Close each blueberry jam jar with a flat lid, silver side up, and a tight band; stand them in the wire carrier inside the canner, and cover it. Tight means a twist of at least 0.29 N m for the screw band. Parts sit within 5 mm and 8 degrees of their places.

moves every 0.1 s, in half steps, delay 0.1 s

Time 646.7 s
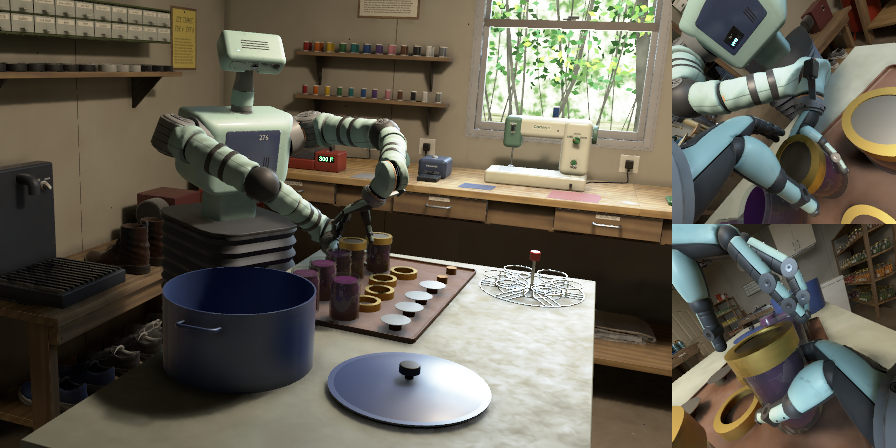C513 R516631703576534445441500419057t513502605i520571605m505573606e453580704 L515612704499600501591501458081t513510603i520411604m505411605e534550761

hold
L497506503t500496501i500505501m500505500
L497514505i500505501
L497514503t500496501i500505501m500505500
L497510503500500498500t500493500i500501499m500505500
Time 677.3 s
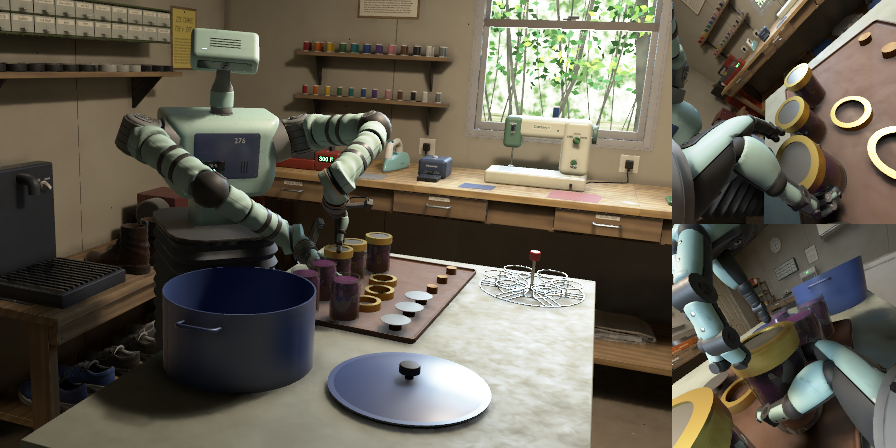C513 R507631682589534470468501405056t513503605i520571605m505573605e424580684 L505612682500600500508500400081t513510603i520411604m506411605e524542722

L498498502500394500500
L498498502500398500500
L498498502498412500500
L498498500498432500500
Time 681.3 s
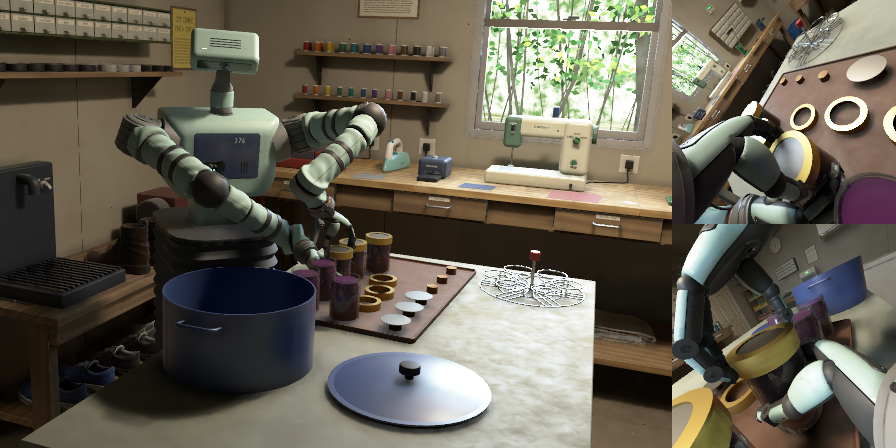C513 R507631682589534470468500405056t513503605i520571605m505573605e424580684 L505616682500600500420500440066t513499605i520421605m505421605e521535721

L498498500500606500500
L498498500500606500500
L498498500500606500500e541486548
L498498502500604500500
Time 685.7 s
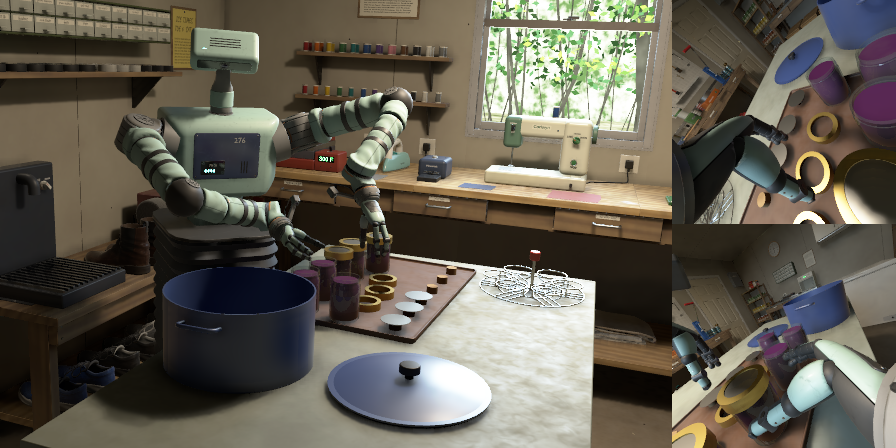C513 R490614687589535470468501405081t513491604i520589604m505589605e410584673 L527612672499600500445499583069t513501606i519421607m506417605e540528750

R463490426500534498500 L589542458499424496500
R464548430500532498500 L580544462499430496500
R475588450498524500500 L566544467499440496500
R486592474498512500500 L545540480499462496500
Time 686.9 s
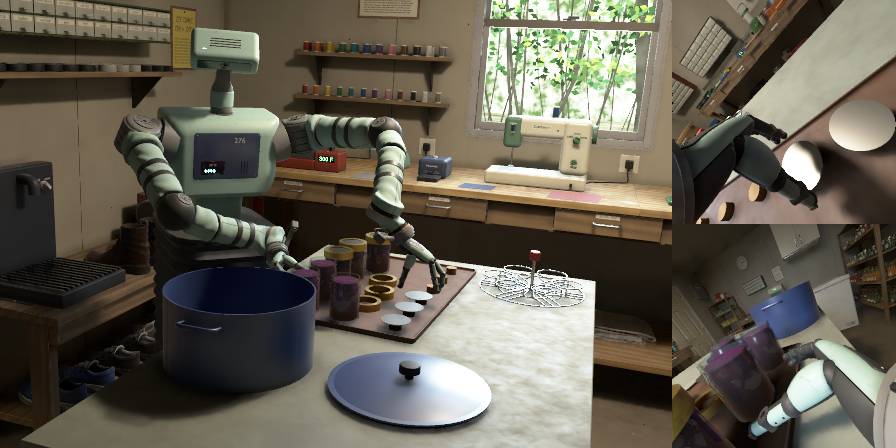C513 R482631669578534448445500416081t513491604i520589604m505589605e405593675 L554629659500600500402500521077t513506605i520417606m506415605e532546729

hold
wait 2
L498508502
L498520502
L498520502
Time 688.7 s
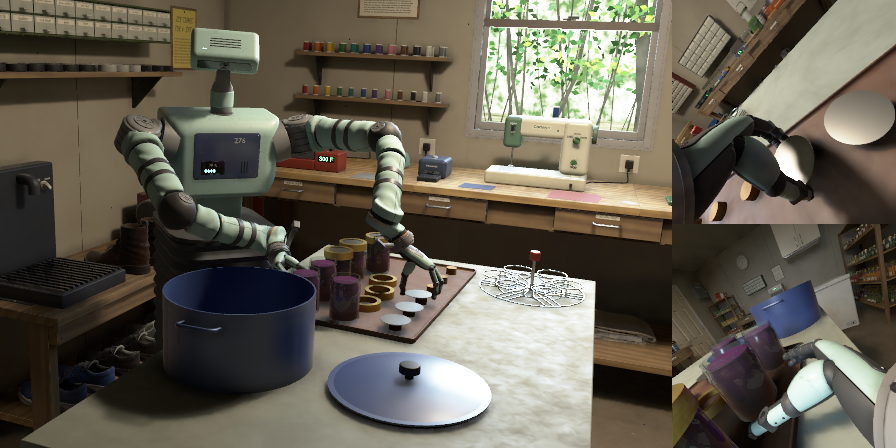C513 R484631668578534448445500416081t513491604i520589604m505589605e406592675 L554632660500600500402500521062t513499605i520425605m505425605e532548729

R545496470 L443420502
R541496471 L413432503m500502500
R533496474 L390448504502498500500i500503500
R517496486 L378458502502496500500t500498500
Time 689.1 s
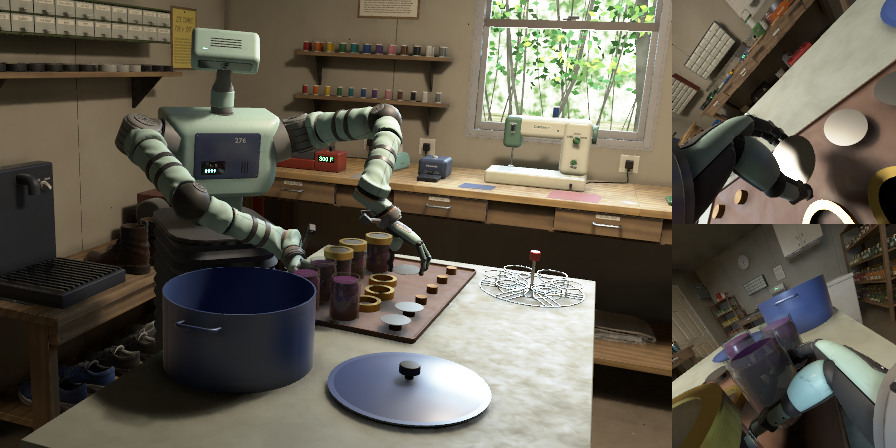C513 R495631661578534448445500417081t513491604i520589604m505589605e414587678 L542618660500600499402500521060t513498605i520425605m505426605e530536730

R503496497 L376466503
L376468505500498502500t501499500i499502500
L380468504500498502500m500499500
L395472505502498500500
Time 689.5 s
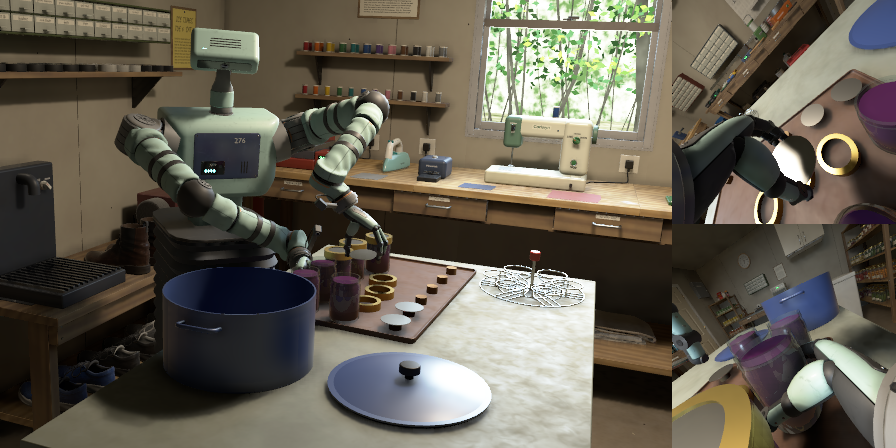C513 R497631659578534448445500416081t513491604i520589604m505589605e416585679 L516610660500600499402500519060t513499604i520426605m505427605e521528724

L415478504502498500500
L441484503t500499500
L464490502i500501500
L484494501
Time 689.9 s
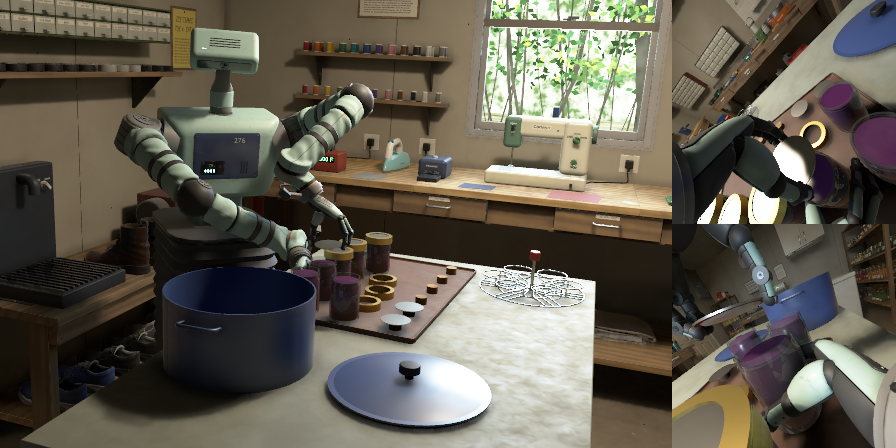C513 R497631659578534448445500416081t513491604i520589604m505589605e416585679 L498606661501600500402501518061t513499604i520426605m505426605e511525718

hold
L498496502
hold
hold
hold
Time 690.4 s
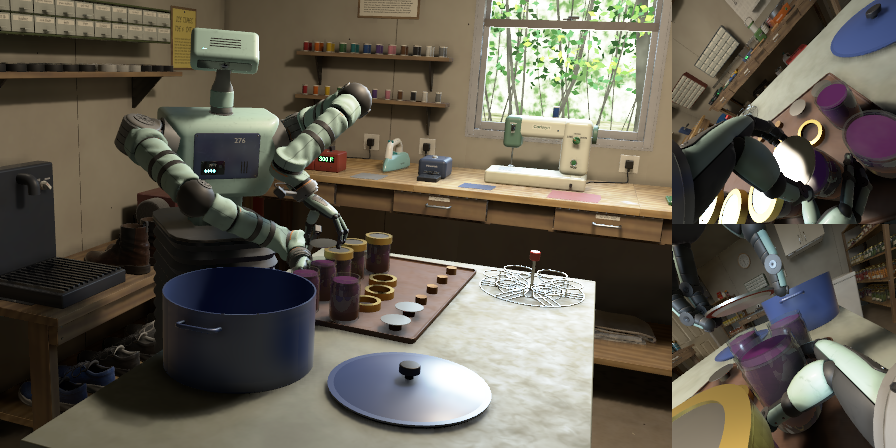C513 R497631659578534448445500416081t513491604i520589604m505589605e416585679 L496605661500600500402500518061t513500604i520426605m505426605e510524718

L498516502
L498536502
L498538502t499499500
L498530502
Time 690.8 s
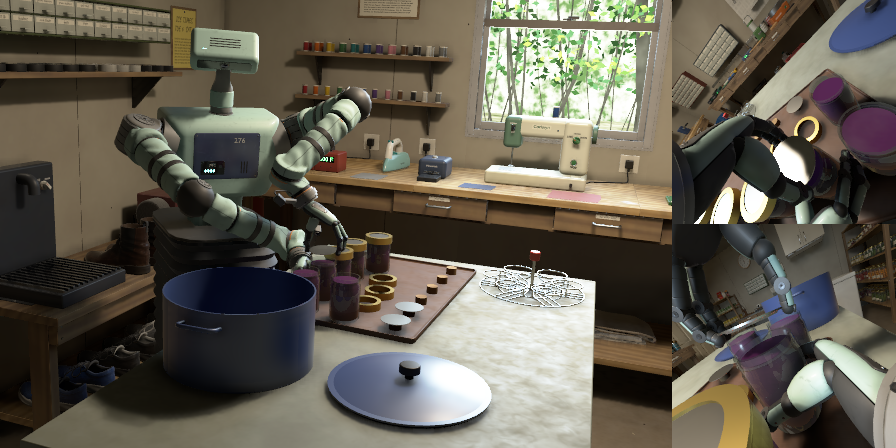C513 R497631659578534448445500416081t513491604i520589604m505589605e416585679 L496611661500600500402500518061t513500604i520426605m505426605e510527716

L498520502t500499500i500501500
L498512502t501500500i500499500
Lt501502500i500498500m500499500
L497498503t500503500i500498500m500498500
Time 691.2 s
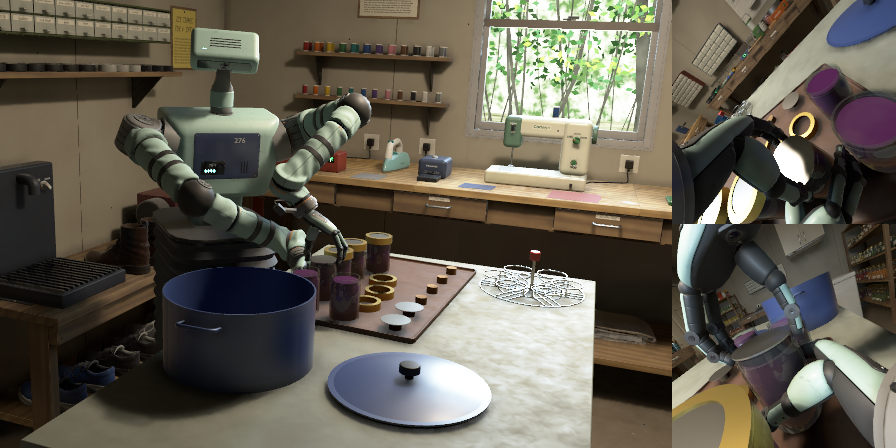C513 R497631659578534448445500416081t513491604i520589604m505589605e416585679 L496615661500600500402500518062t513500604i520425605m505426605e510531715

Lt500503500i500497500m500497500
Rt500502501i500494501m500497500 L498492502500498500500t500505500i500493500m500493500
Rt500504501i500492501m500495500 L503474505500496500500t500505500i500492500m500491500
Rt500505501i500493501 L513456513500488500500t500499500i500498500m500497500
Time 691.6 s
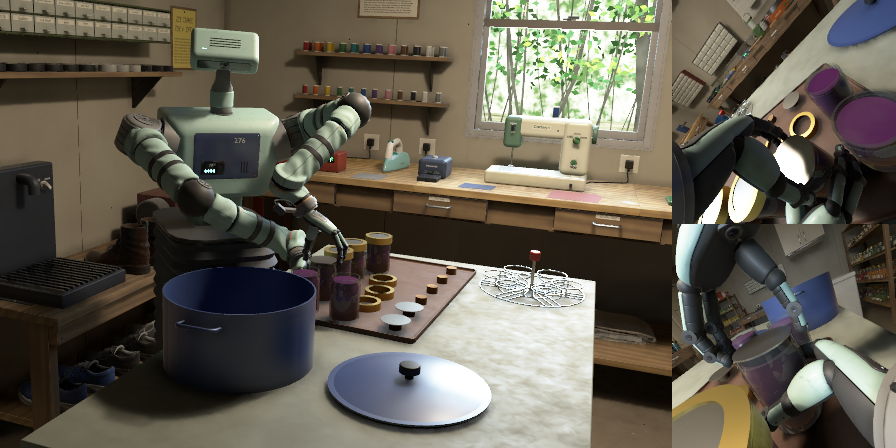C513 R497631659578534448445500416081t513491604i520585605m505587605e416585679 L496614661500600500401500517072t513505604i520419605m505420605e510531715

Rt499500500i500495500m500495500 L539458538500466500500t500503500i500496500m500495500
Ri500495500m500495500 L569470561500442500500t500505499i500496500m500494500
Rt500499500m500495500 L584486574500430500500t500505499
Ri500495500m500495500 L591496580502424500500i500497499
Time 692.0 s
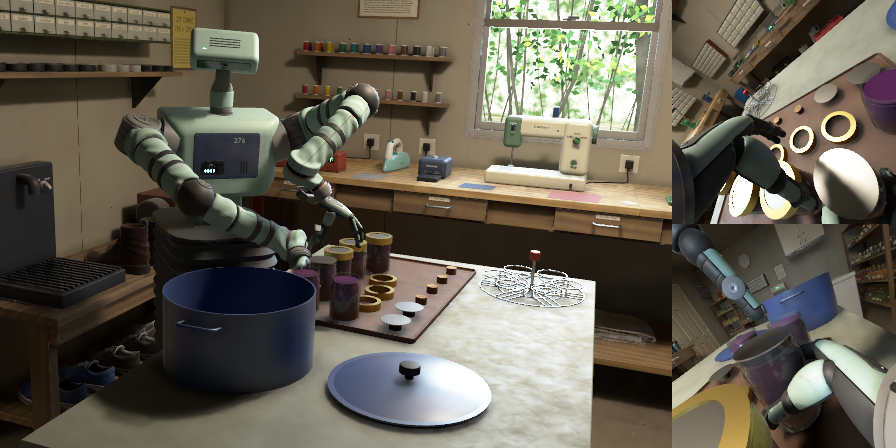C513 R497631659578534448445500416075t512492604i520577605m505581605e416585679 L507607671500600499401500485081t513509604i520413605m505413606e515525721

Ri500495500m500495500 L592502582502422500500
Ri500495500m500495500 L590510583502424500500
Ri500501500m500495500 L582538574502432500500
Rm500495500 L567568561502442500500
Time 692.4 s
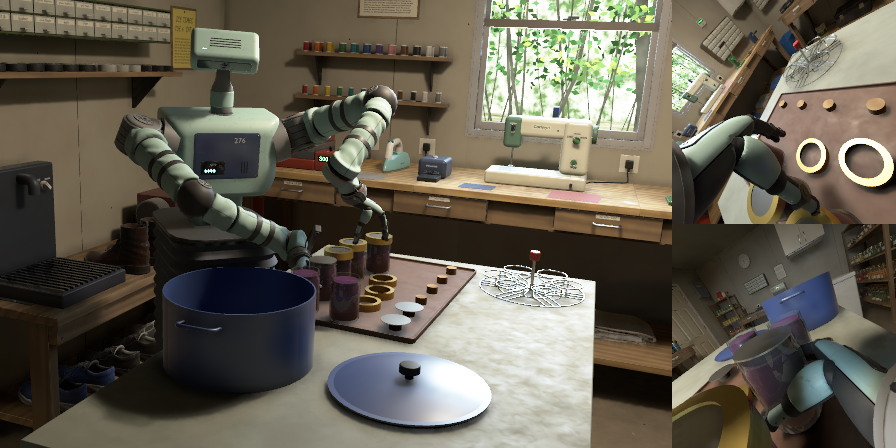C513 R497631659578534448445500416071t512491604i520573605m505575605e416585679 L527609688499600499425499434081t513510603i520413605m505411605e528526732

Rt500505501i500498500m500499500 L539580537502466498500
Rt500507502i500496500m500499500 L514578515502488498500
L501556506
Rm500497500 L497532503
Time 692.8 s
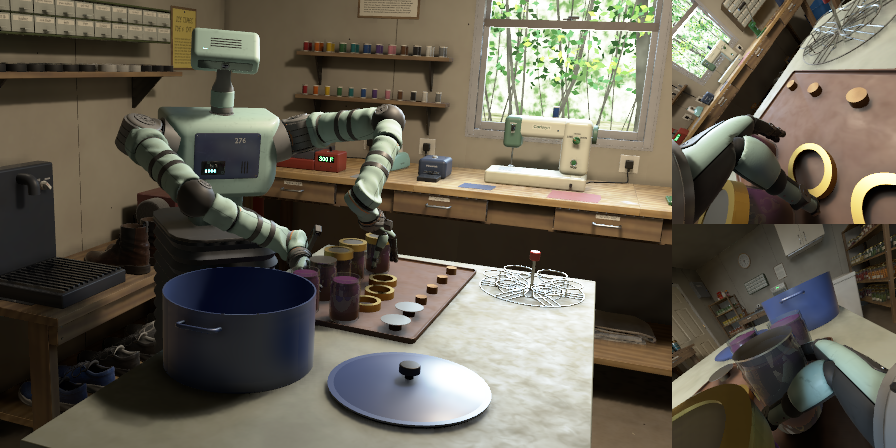C513 R498631659578535449445500416067t513494605i520573605m505575605e416585679 L535627695500600500441500419081t513510603i520413605m505411605e534538733

L497512503
L498500500
hold
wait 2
Rt501511502i499494500m500494499 L498514500t500496501i500502500m500504500
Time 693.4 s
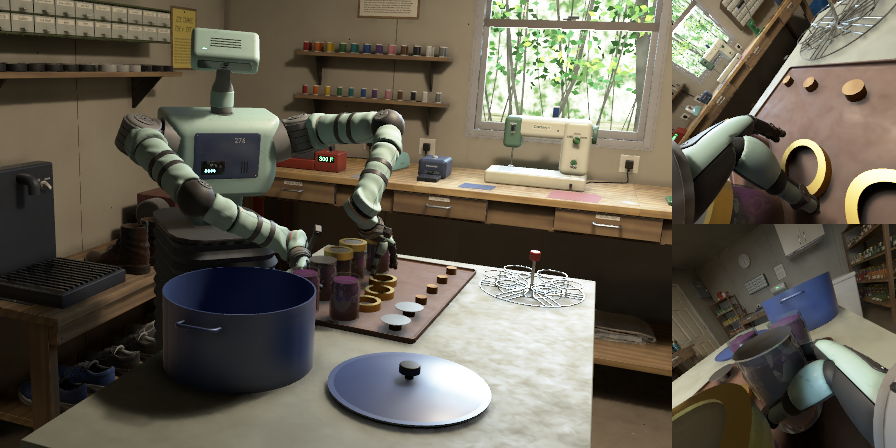C513 R498631659578534448445500416067t512494605i520573605m505575605e416585679 L535630695500600500441500419081t513510603i520413605m505411605e534541732

Rt501521502i499489499m500490498 L498530500t500489503i500503501m500503501
Rt501529501i499485499m500485497 L496530501t500497501i500501500m500501500
Ri499485499 L496522501t500496501i500498499m500501500
Rt501522500i499485499m499484497 L496510501t500489501i500502500m500505500
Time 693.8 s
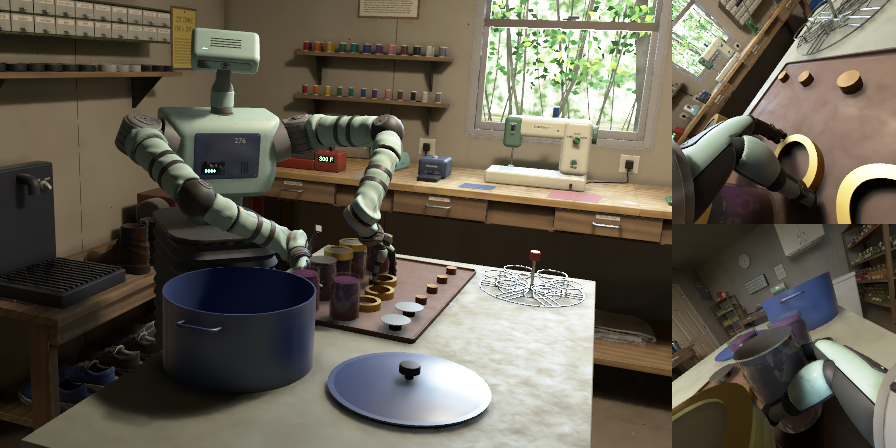C513 R498631659578534448445500416059t513501606i520572605m506574605e416585679 L535636695500600500441500419076t513504605i520417606m505414606e533545731

Lt500483502i500505501m500508500
Lt500491501i500502501m500504500
L498496502t500496501m499500500
L498478502t500494501i500503501m500499500
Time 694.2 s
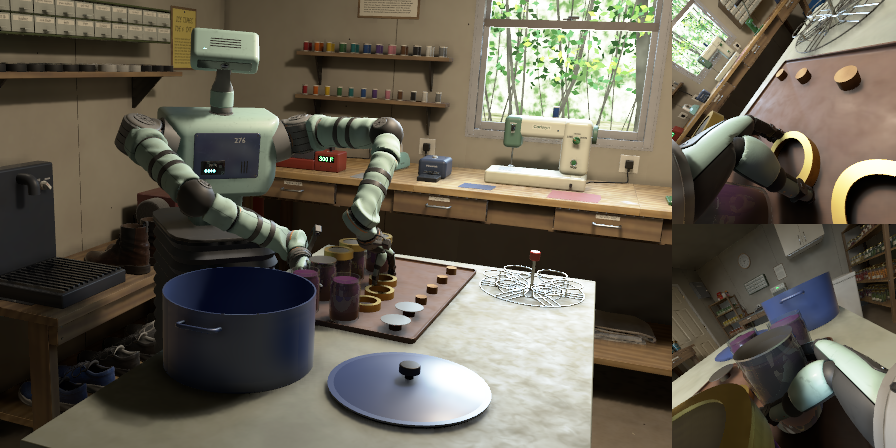C513 R497631659578534448445500416057t513502606i520571605m505574605e416585679 L535637695501600500441500419070t513500606i520417606m505419606e533546730

L498454500t501491501i500505501m500502500
L496424501t501490500m500503500
L494402501500496500500t501490500i499507501m500504500
L488392492500486500500t501489500i499507501m500505500
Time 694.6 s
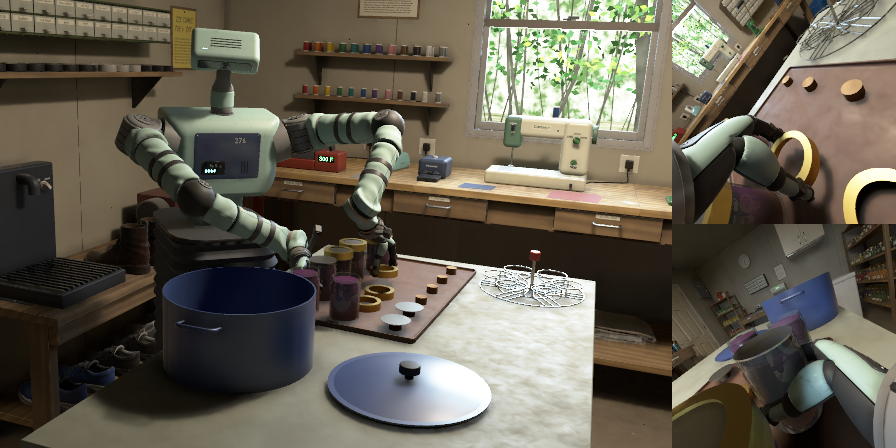C513 R498631659578534448445500416057t513503606i520571605m505574605e416585679 L535628695500600500441500419069t513499606i520417606m505418606e534539733

L478394482502474500500t501487500i499509501m500507500
L460426468502454500500t501485500m500507500
L445460455500436500500t500484500i500509501m500508500
L440486452500430502500t500482500i500510501m500509500
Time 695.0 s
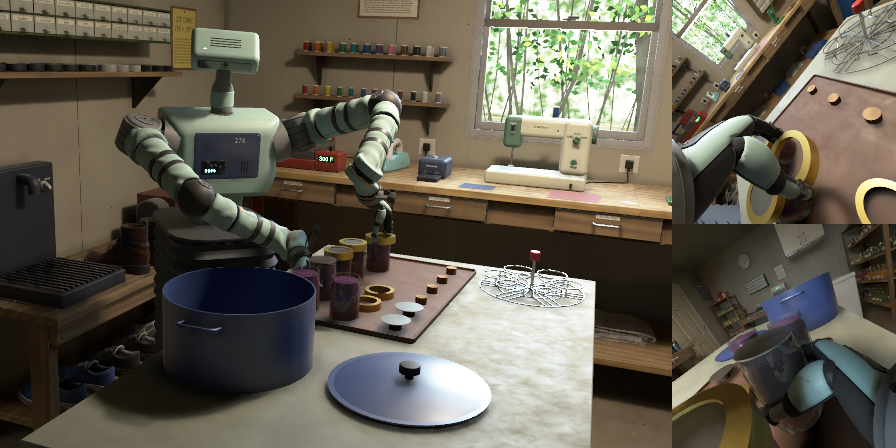C513 R497631659578534448445500416057t513503606i520571605m505574605e416585679 L530607691501600500459500409067t513499605i519419606m505419606e530529733

L440498452500430502500t501481500
L441502454500430500500t501479499i499511500m500510499
L441502454500430500500
L441502454500430500500t501477499i499512501m500511499
